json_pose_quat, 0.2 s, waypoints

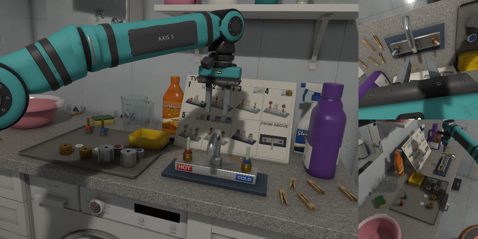R 676 -418 210, 1 1 -100, -9 100 1, 38. Camera -70 -622 381, 89 38 -26, 40 -91 4
{"arm": {"position": [0.676, -0.418, 0.210], "rotation": [0.005, -0.043, 0.999, 0.004], "gripper": 0.038}}

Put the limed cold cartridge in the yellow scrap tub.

{"arm": {"position": [0.679, -0.516, 0.162], "rotation": [0.001, -0.050, 0.999, 0.000]}}
